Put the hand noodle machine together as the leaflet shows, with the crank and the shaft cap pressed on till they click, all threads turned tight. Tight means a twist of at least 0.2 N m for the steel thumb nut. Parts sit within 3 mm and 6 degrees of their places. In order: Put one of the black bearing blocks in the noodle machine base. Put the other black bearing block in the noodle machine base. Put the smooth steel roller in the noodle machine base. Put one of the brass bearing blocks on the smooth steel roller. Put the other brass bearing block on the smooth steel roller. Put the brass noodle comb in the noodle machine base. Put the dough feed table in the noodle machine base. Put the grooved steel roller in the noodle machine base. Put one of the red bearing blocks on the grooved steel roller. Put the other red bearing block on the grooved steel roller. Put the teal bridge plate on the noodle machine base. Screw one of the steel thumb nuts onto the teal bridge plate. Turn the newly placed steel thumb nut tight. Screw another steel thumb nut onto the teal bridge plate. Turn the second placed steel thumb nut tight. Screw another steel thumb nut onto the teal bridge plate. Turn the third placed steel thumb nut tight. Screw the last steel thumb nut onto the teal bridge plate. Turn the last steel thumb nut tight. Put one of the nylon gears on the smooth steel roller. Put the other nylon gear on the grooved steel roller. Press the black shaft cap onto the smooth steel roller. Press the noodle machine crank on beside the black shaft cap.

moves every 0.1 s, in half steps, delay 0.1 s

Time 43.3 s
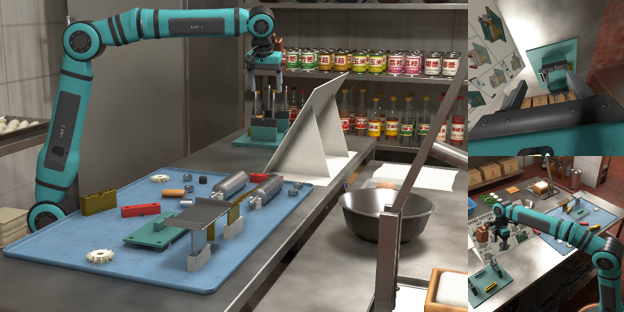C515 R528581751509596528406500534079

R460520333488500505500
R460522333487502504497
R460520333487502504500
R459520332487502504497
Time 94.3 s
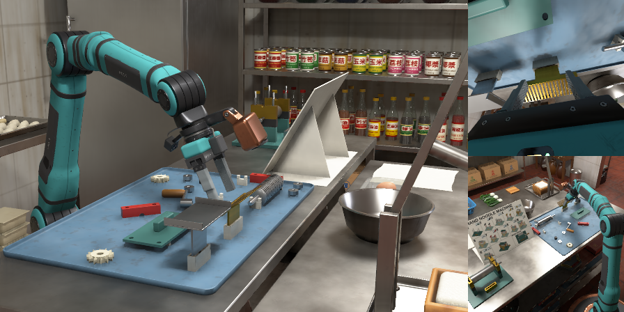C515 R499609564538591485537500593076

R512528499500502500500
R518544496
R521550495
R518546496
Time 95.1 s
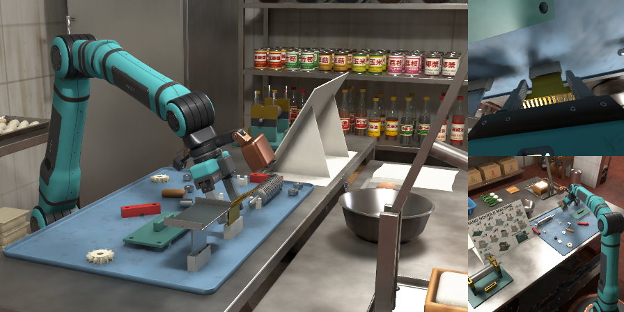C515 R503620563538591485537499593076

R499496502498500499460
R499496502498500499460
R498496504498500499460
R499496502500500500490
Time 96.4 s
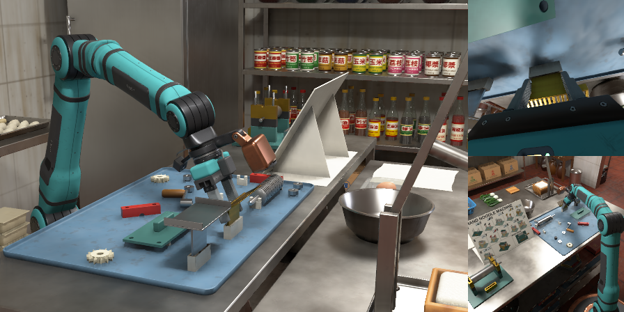C515 R503619562538591485537500593059

R498428504
R498422504
R497420510
R494424537
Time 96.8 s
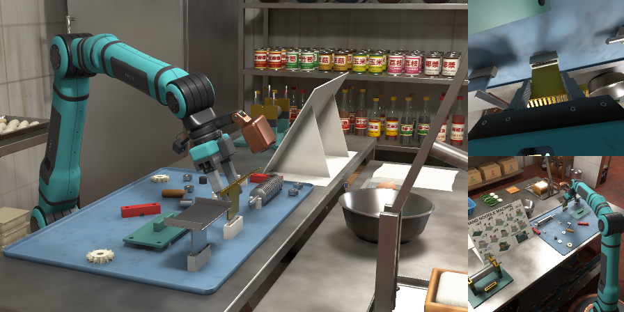C515 R503609563538591485537500593059

R488432575
R483446615
R479462645
R477476662
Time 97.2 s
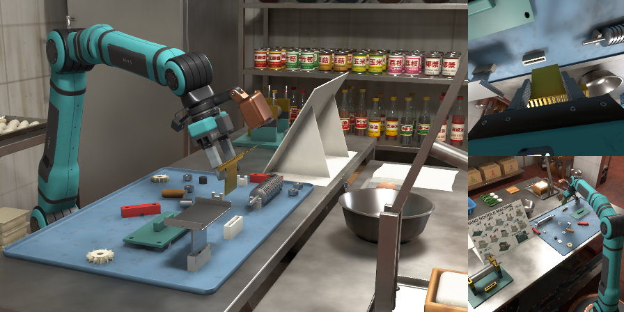C515 R502599575538591485537500593059

R475482665500498500500
R474484667
R475486670
R475486670
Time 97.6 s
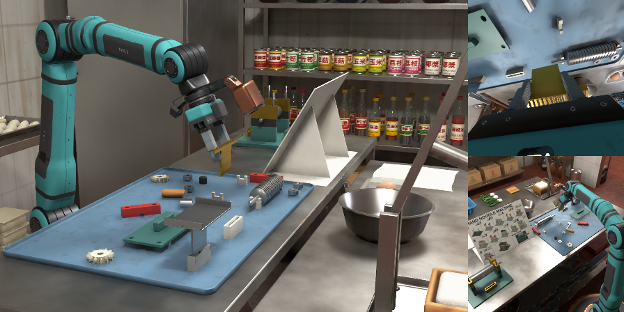C515 R498596601538591485537500593059

R475486670
R476486668
R476486668
R479484667502498501500
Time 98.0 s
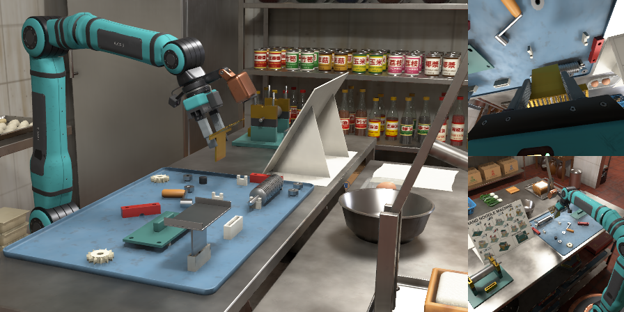C515 R494595628538591484537501593059

R481484668
R487484669
R489484670501498498500
R493484670
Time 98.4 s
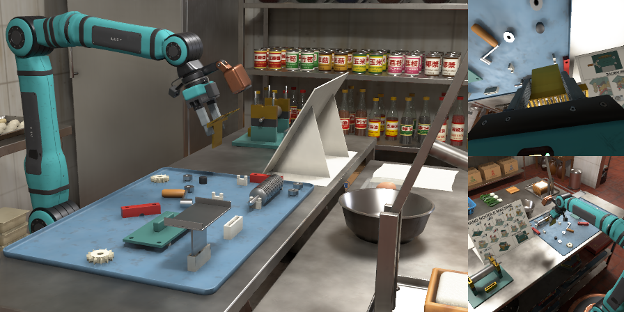C515 R492593655537591485536501593059

R498486670
R503484668
R507484668503498499500
R512484668
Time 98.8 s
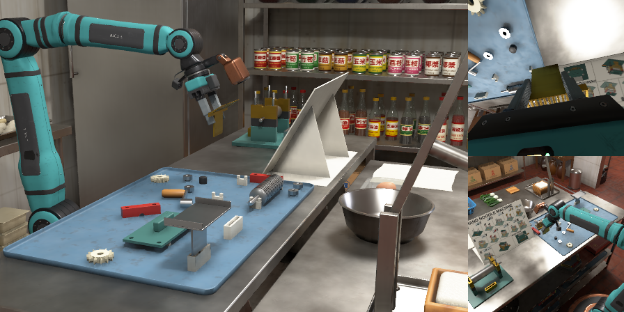C515 R491591682538591485536501593059

R516484668
R521484668502498501500
R524484668
R528484668
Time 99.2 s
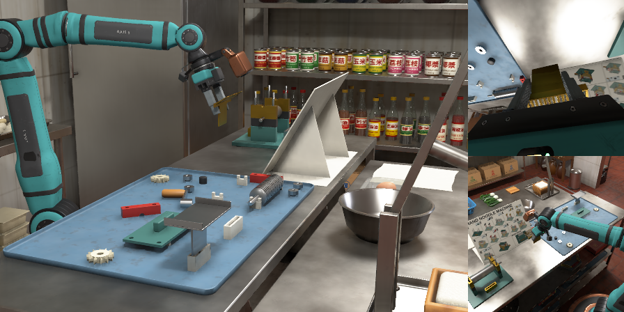C515 R494589709538591485535501594059

R533484666501498498500
R540484667
R543484664
R548484664503498499500
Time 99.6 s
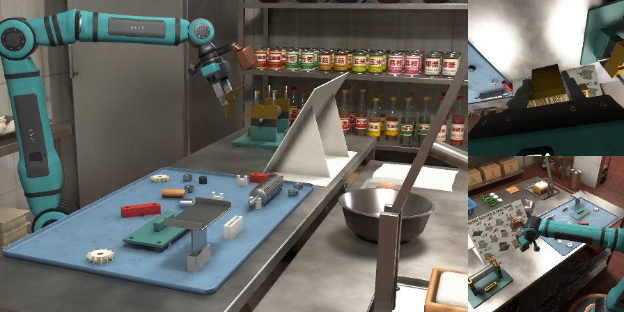C515 R499587736538591485535501594059

R549484663
R549484663
R549484663502498501500
R549490663
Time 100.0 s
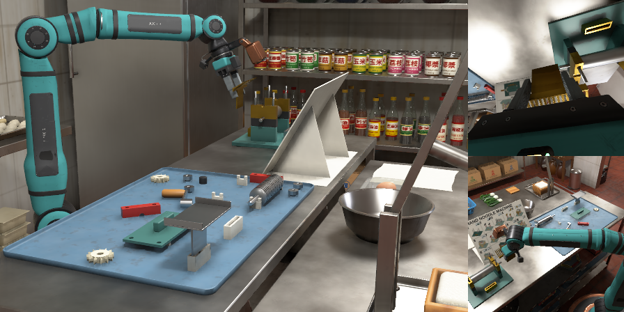C515 R507585762538591486534500594059

R549500658
R543526644501498498500
R537552625
R528582593
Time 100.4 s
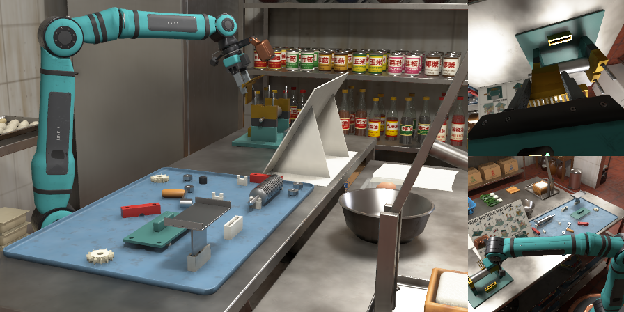C515 R515587786538591486533500594059

R519598564
R511594535
R503578515
R500548504
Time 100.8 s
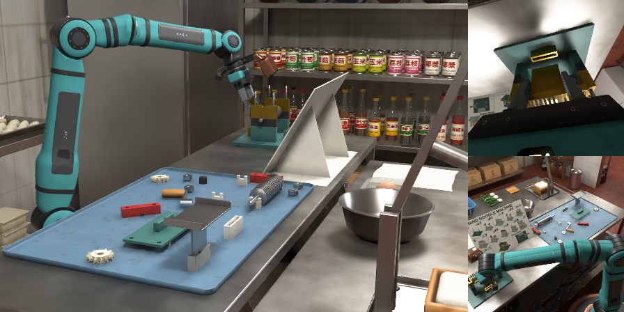C515 R518602797539591487533500594059

hold
hold
hold
hold
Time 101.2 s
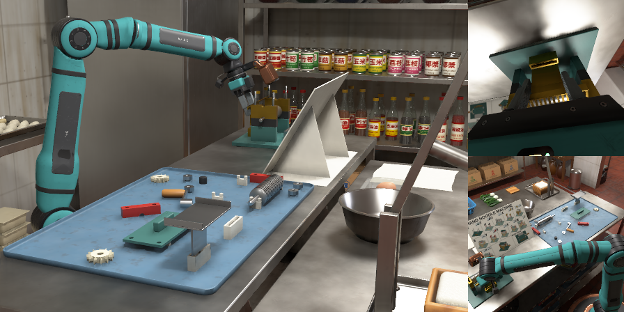C515 R518607797539591487533500594059

hold
hold
R496496498
R495496497
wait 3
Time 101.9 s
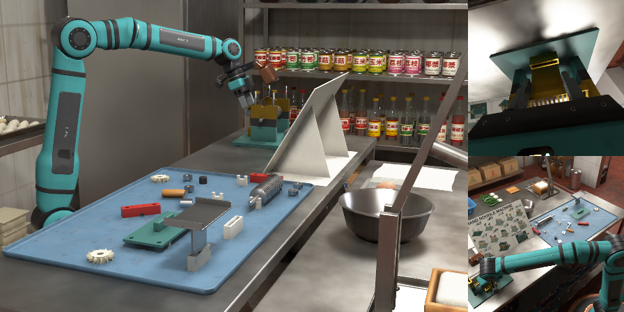C515 R518607797539591487533500594059

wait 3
R498500499505500496500
R498504499510500494500
R498508499510500494500
R496508498
R496506495
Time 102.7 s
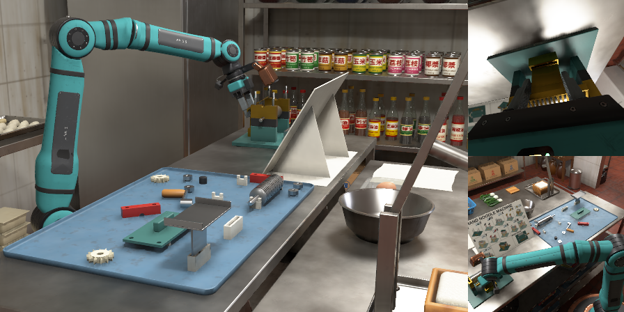C515 R518608797541591490533496594059

R495502493
R495500493
R496500495498500499500
R496506498496500500500
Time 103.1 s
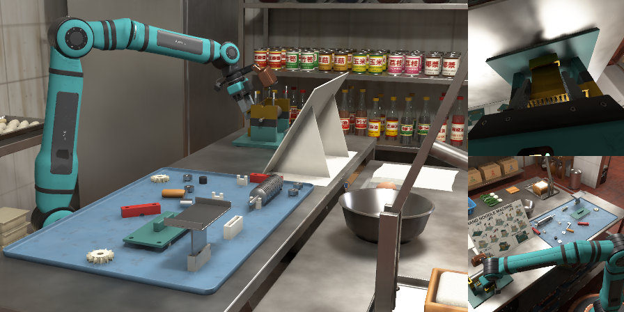C515 R518610796541591491533494594059

R498512499492500503500
R499522502
R499528502492500503500
R499530502
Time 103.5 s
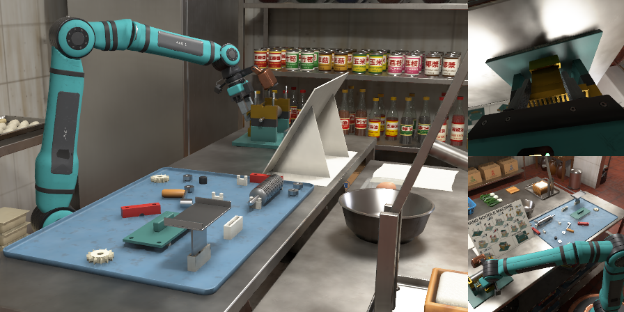C515 R518612796540591489532497595059

R497526501
R498516499
hold
R498500499
